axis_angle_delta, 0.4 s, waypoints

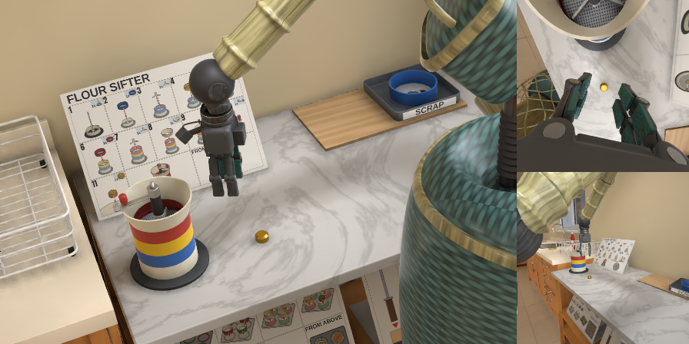R 682 -141 179, 1 0 -100, 46 -89 1, 48. Camera -258 927 1208, 51 -63 -58, -82 -56 -11

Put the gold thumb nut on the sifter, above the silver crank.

position: -3.4 -4.1 -12.7; rotation: 0.00 0.02 1.00 21.7
